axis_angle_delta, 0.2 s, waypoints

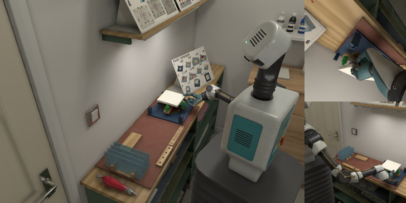R 587 -467 109, 95 28 12, 9 12 -99, 3, tips 15 35 123, 16 61 124, 7 45 62, -10 43 56, -22 41 51. Base. Camera -187 728 970, 56 -63 -54, -75 -66 -1

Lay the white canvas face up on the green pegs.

position: 0.0 0.0 -0.4; rotation: 0.90 -0.42 -0.12 0.2; gripper: 0.0; thumb: 0.3 1.6 -0.6; index: 0.2 -1.3 -0.5; ring: 0.0 0.0 0.0; little: 0.0 0.0 0.0
base: 0.0 0.0 0.0
